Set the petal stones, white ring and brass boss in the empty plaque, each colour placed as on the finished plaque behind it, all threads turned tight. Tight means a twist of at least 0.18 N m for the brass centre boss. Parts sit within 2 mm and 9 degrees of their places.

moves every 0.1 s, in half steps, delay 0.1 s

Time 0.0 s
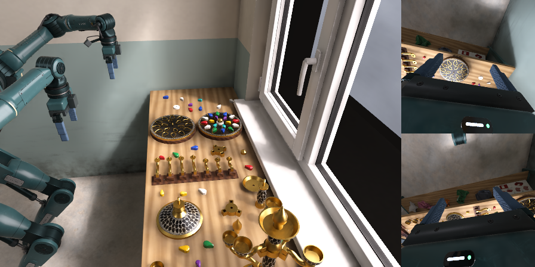C535 R396635447500600501486499599110e378591374 L407630550499600500487500599110e340586581

hold
R500496500 L500496500
R500482500e500482500 L500482500e500482500
R500466500e500464500 L500466500e500464500
R500454500e500456500 L500454500e500456500
R500450500e501456502 L500448500e501456498
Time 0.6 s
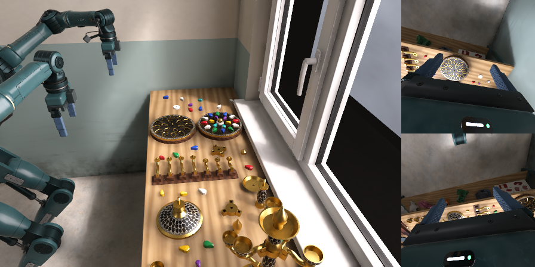C535 R396628447500600501486499599110e378585374 L407623550499600500487500599110e340580581

R500450500e501456502 L500450500e501456498
R500458500e500458500 L500458500e500458500
R500460500e500458500 L500462500e500458500
R500462500e500458500 L500462500e500460500
R500468500e500464500 L500468500e501464502
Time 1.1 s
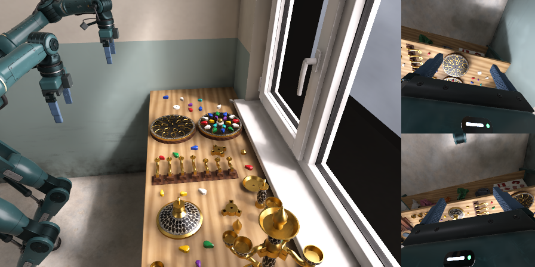C535 R396616447500600501486500599110e378573374 L407610550499600500487500599110e340568580

R500482500e501474498 L500482500e499474502
hold
hold
hold
hold
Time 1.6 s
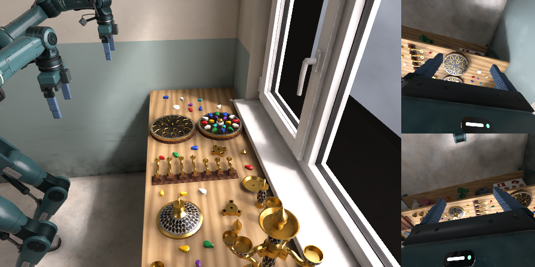C535 R396614447500600501486499599110e378570374 L407608550499600500487500599110e340565581

hold
B500501499
B501503496
B503507492
B505510488
B507513484
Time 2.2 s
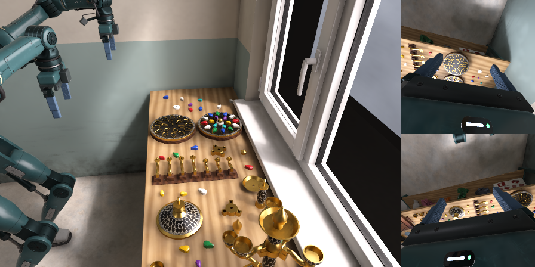C535 R396614447500600501488499599110e376570375 L409608550499600500489500599110e343564582

B508516480
B509520476
B510522474
B512524470
B513526467
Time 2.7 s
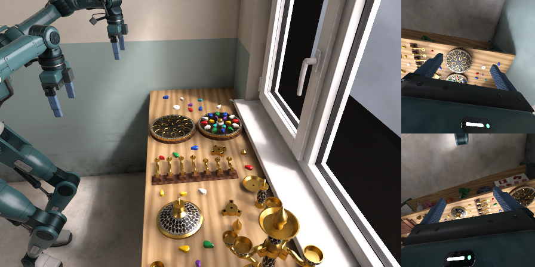C535 R398614449500600501497499600110e372570379 L420608551499600500497500600110e358564589

B514529464
B515531462
B516533460
B517535458
B518536456
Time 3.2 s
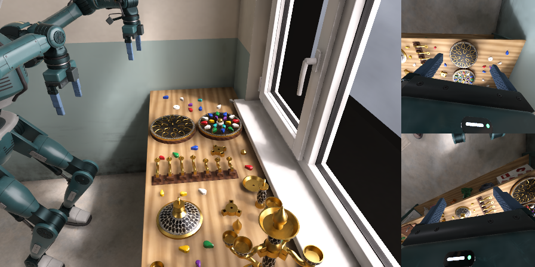C535 R401614452500600501511499599110e365570386 L438608549499600500512500599110e383564596

B519536454
B519537454
B519537454
B519538453
B519538454
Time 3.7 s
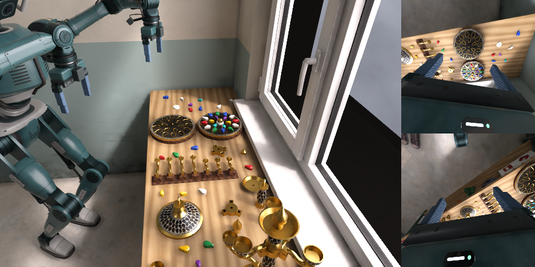C535 R406614454501600500529499596110e358570396 L459608544499600500529500596110e414564599

B519538454
B518536454
B517535456
B517534458
B517533459
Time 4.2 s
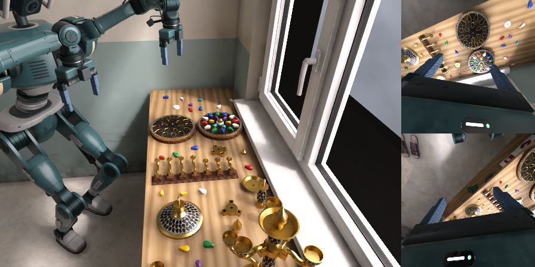C535 R410614456501600500545499589110e354570407 L478608535499600501545500589110e443564597

B516531462
B515530463
B513528466
B512525470
B511522473
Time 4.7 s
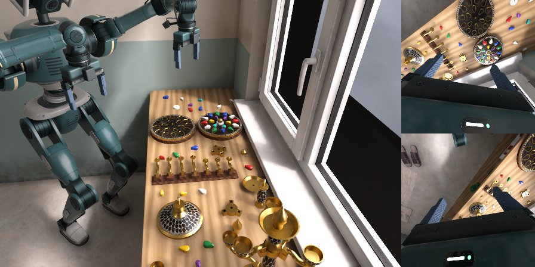C535 R415614457501600500557499582110e352570416 L493608525499600501557500582110e466564592

B509519476
B507516480
B506514483
B505511487
B504507491
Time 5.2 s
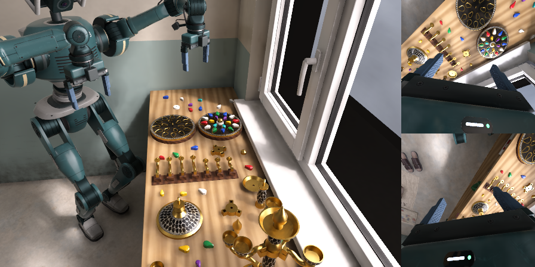C535 R417614457501600500564499577110e351570421 L501608519499600501564500577110e478564588

B502504495
hold
hold
hold
hold
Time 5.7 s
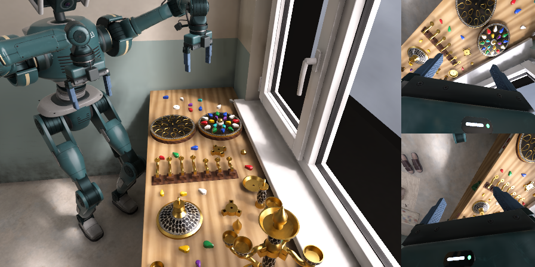C535 R417614457501600500565499576110e351570421 L502608518499600501565500576110e480564588

L507500509500500500460
L516500518500500500460
L528500534500498500460
L541500549500494500460
L554500566500486500460
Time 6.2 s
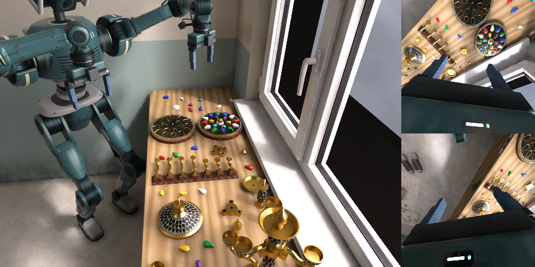C535 R417614457501600500564499576110e351570421 L508608524499600501563500577082e480566592

L566500579500478500460
L573500589500470500461e493510541
L573500596500464500500
L561500603502462499500
L548502611502460499500
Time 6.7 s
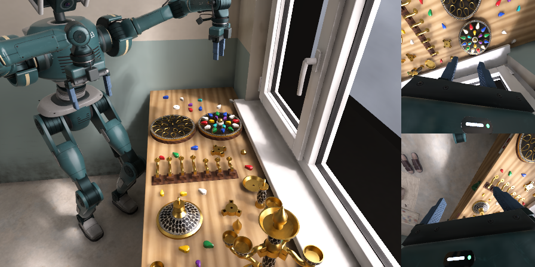C535 R417614457501600500565499576110e351570421 L526608550499600500538500592037e478570604

L528500615499460498500
L513500619499460498500
L499500621502460499500
L493504621502460499500
L491522615500460500500
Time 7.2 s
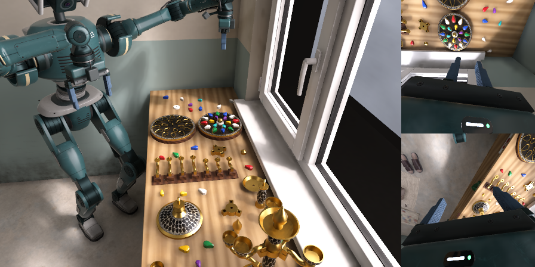C535 R418614457501600500565499576110e351570421 L529609582500600500501500600034e472579623

L493548606500460500500
L497578576500460500500
L500602544500460500500
L503618524502460501500
L503620512502460499500
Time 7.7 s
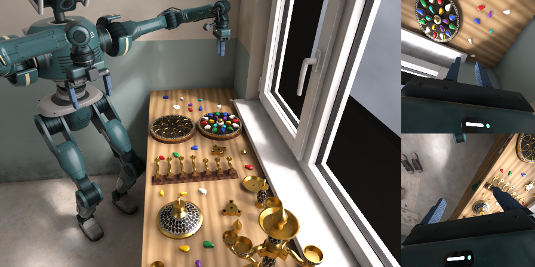C535 R417614457501600500565499576110e351570421 L528631601500600500463499593034e464593634

L502622506500460500500
L504622505498460501500
L504620507498460501500
L504622507499460498500
L504620507499466498500
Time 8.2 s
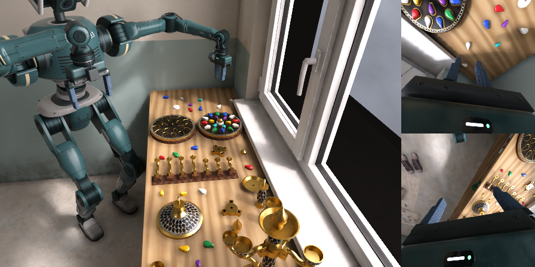C535 R418614457501600500565499576110e351570421 L529665603499600501431499572034e463596635

L502620506500470500500
L504604505499478498500
Re500498500 L504588505499488498500e523516473
L503564503
L501546502500498500500
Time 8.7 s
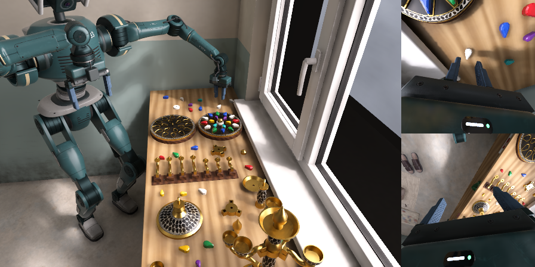C535 R418614457501600500564499576110e351570421 L530692604499600501419499559034e470598628

L500526500
L498514501
L500506500
hold
hold
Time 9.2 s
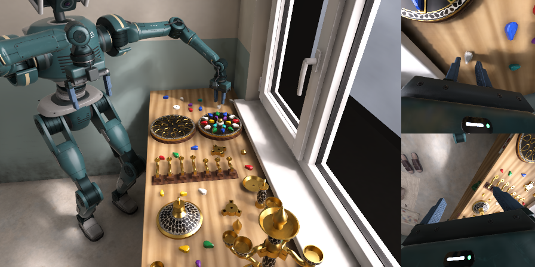C535 R418614457501600500565499576110e351570421 L530696604500600501419500558034e471599626

hold
L496506495500502500500
L495514491498504501500
L496516493
L499514496
L500516500
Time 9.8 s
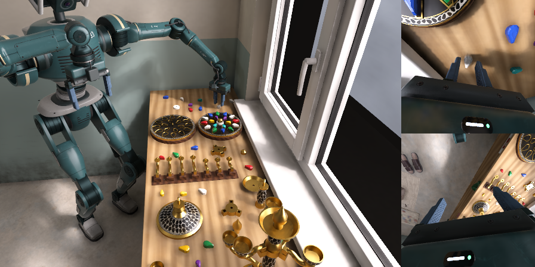C535 R417614457501600500565499576110e351570421 L529699603499600500420500560034e472600625

L500518500
L500514500
L500508500
hold
L500500500
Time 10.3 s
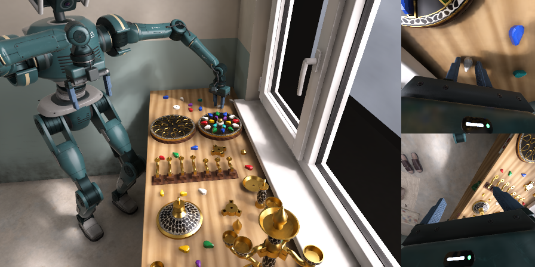C535 R417614457501600500565499576110e351570421 L529702603499600500420500560034e473601623

L500500500500500500477
hold
hold
hold
hold
hold
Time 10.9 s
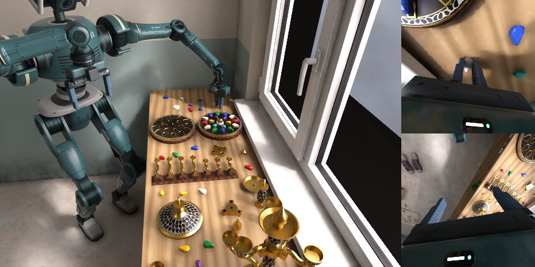C535 R417614457501600500565499576110e351570421 L529702603499600500420500560019e473601623

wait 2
L500488500
L500476500
L495458497
L488442489500502500500
L468442468500508500500
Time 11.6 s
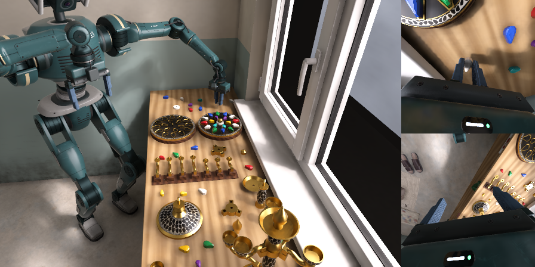C535 R418614457501600500565499576110e351570421 L528693602500600500420500560019e470599628

L447454444500512500500
L433476432500512500500
L427492425501514502500
L424500422501514502500
L424502422500514500500
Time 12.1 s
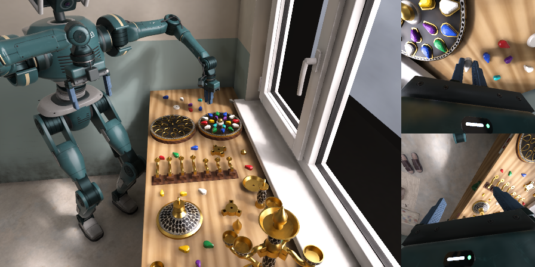C535 R418614457500600500565499576110e351570421 L510687584500600500428500569019e465597633

L424502424500514500500
L424502424501516502500
L427502425499514502500e527496471
L429502427498512501500e529494465
L442504442500508500500
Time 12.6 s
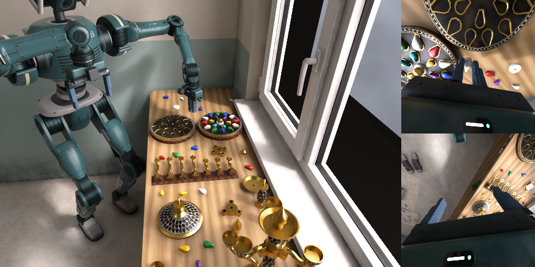C535 R418614457501600500564500576110e351569421 L490687563500600500438500578019e471597626

L454508457501506502500
L473512472
L488514487
L495510497
L500506500
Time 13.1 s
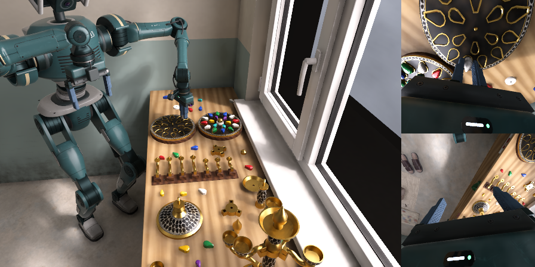C535 R418614457501600500564499576110e351569421 L483690556499600501440499580019e475598621

hold
hold
hold
L503508503
L507516504499498498500
L508520506
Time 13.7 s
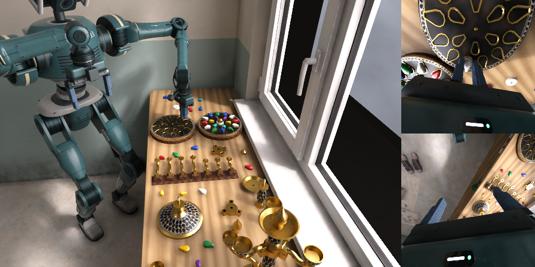C535 R417614457501600500565499576110e351570421 L483691557500600501440499580019e475598620

L508518506
L505514505
L502510501
L501508502
hold
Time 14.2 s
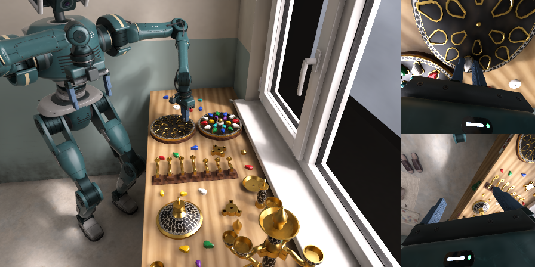C535 R417613457501600500565499576110e351569421 L485695557500600500439500579019e475599620

hold
hold
L500500500500500500500
hold
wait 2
L500500500500500500510
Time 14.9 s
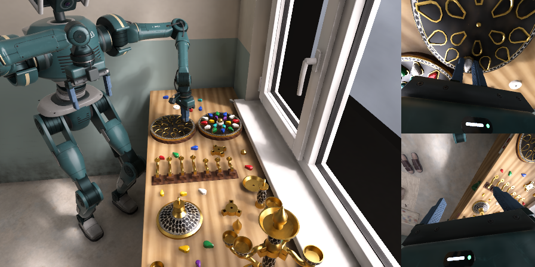C535 R417614457501600500565499576110e351570421 L485695557500600500439500579019e475599620

L500500500500500500507
hold
hold
L500496500
L502490501
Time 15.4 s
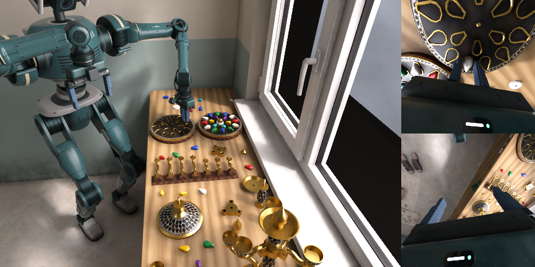C535 R418614457501600500565499576110e351569421 L484695558500600500439500579026e475599620

L502482501
L501476502
L499474502
L500472500
L500476500
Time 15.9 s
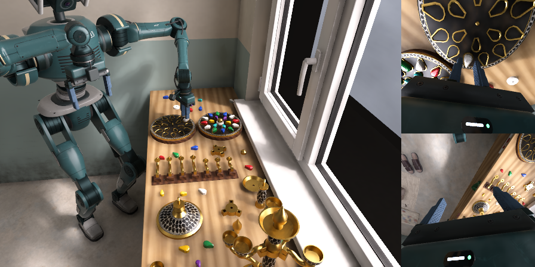C535 R417614457501600500564499576110e351570421 L485689558500600500439500580026e473598623

L499482498
L500490500
L500496500
L500498500
hold
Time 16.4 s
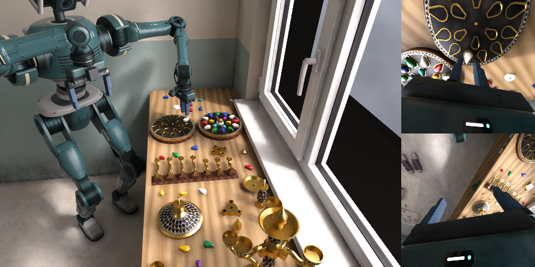C535 R418614457501600500565499576110e351570421 L485686558500600500439500579026e473597624

hold
hold
hold
Le495512504
Le495522505
Le491520507
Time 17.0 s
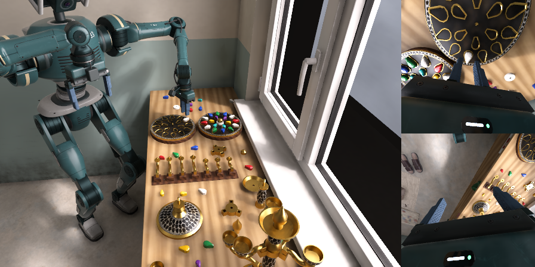C535 R417614457501600500565499576110e351570421 L485686558500600500439500579026e472599625

Le493518506
Le491522507
hold
Le495514504
L501500498e493522504
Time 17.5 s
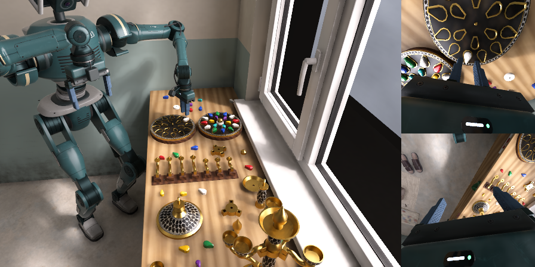C535 R417614457501600500565499576110e351570421 L485685558500600500439500579026e470604626

Le493520504
Le493518504
Le493518504
Le493518504
Le491522505
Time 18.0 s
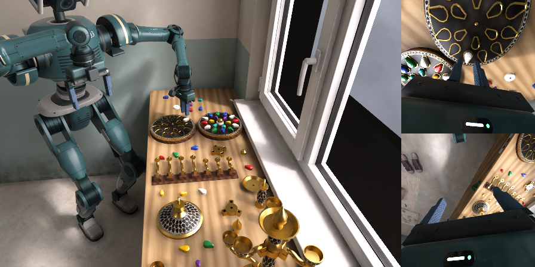C535 R417614457501600500565499576110e351570421 L485686558500600500439500580026e468609628

Le489526505
Le488528503
L500500500e488526503
Le486532502
Le484538501
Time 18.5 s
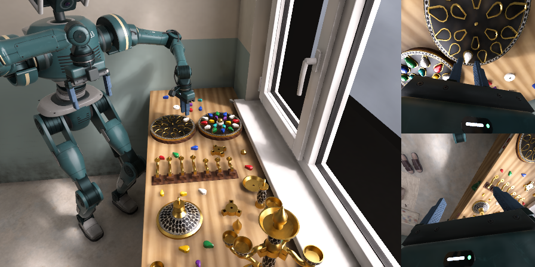C535 R418614457501600500565499576110e351569421 L485686558500600500440500580026e465617629

Le481542499
L500500500500498500500e479546498
L500500500e474556495
Le470562490
Le467564485
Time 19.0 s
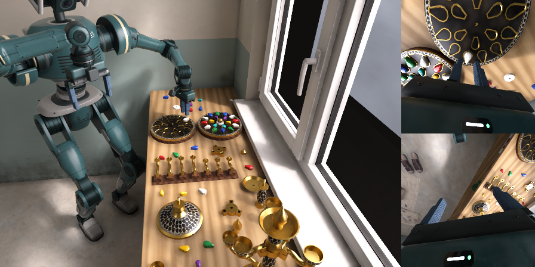C535 R417614457501600500565499576110e351570421 L485686558500600500439500579026e458631628

Le463566479
L501502502e464562475
Le479538483
hold
hold
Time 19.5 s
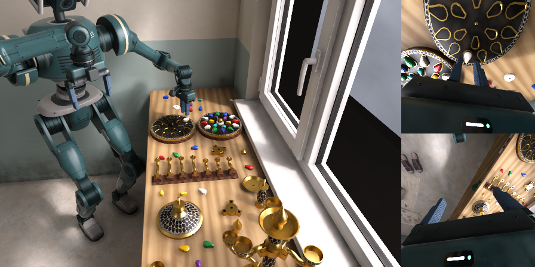C535 R417614457501600500565499576110e351570421 L485686558500600500439500579026e451643624

L503500510500498500503
L508500521500494500500e502474522
L515500537500482500500e502460535
L519500553500466500500e488468539
L522500564500442500500e471488535
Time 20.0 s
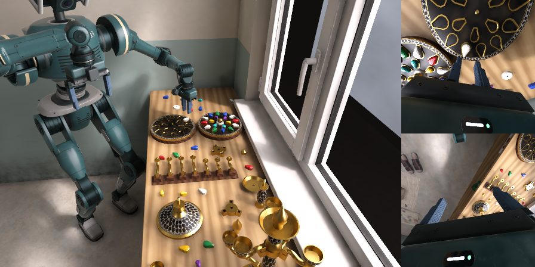C535 R418614457501600500564499576110e351569421 L488686566500600500428500570029e450637630

L527500571500422500500e462504525
L528502575501412502500e457514518
L528502575501410502500e458520512
L526500576500410500500
L526500578500408500500e471500515
